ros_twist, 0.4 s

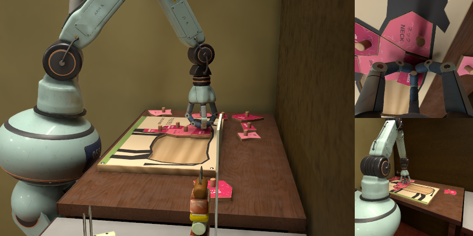R 406 124 32, 4 -3 -100, 94 -34 5, 8, tips 0 -11 132, 10 6 132, -11 7 132. Base. Camera 524 -1312 424, -14 96 -24, 99 14 0

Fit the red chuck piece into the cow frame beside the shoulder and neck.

twist: {linear: {x: 0.003, y: 0.009, z: -0.012}, angular: {x: 0.02, y: 0.09, z: 0.00}}
gripper: {position: 0.000}
thumb: {thumb_x: 0.000, thumb_y: 0.000, thumb_z: 0.000}
index: {index_x: 0.000, index_y: 0.000, index_z: 0.000}
middle: {middle_x: 0.002, middle_y: 0.001, middle_z: -0.004}
cmd_vel: {linear: {x: 0.000, y: 0.000}, angular: {z: 0.000}}
